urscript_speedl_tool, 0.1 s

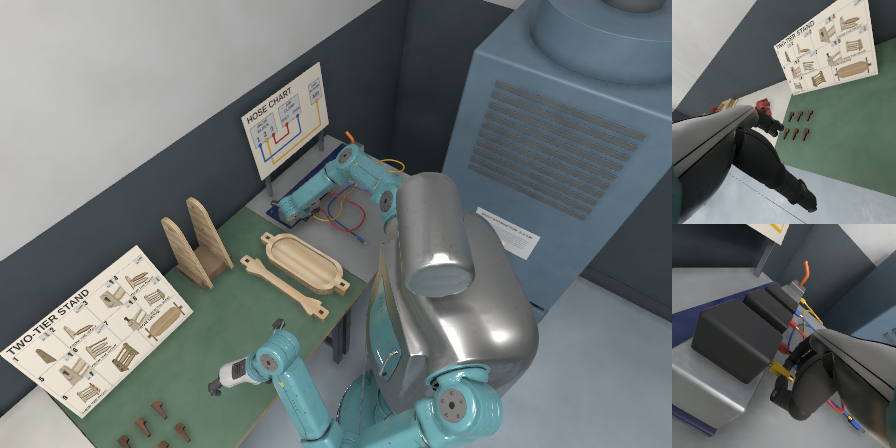R -102 1285 1042, 0 99 11, 63 -9 77, 1, tips 18 36 106, 18 58 107, 7 45 63. L -225 1029 325, 0 100 0, 99 0 15, 96, tips 15 12 123, 21 -106 124, 4 -106 125. Base. Camera 1315, 0 79 62, 100 0 0

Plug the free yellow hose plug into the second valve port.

speedl(in_tool([0.009, 0.002, 0.005, 0.00, 0.00, 0.00]), a=5) # right
rq_move(255) # right
set_thumb([0.000, 0.000, 0.000]) # right
set_index([0.000, 0.000, 0.000]) # right
set_middle([0.000, 0.000, 0.000]) # right
speedl(in_tool([0.000, 0.000, 0.000, 0.00, 0.00, 0.00]), a=5) # left
rq_move(0) # left
set_thumb([0.000, 0.000, 0.000]) # left
set_index([0.000, 0.000, 0.000]) # left
set_middle([0.000, 0.000, 0.000]) # left
set_base([0.000, 0.000, 0.00])
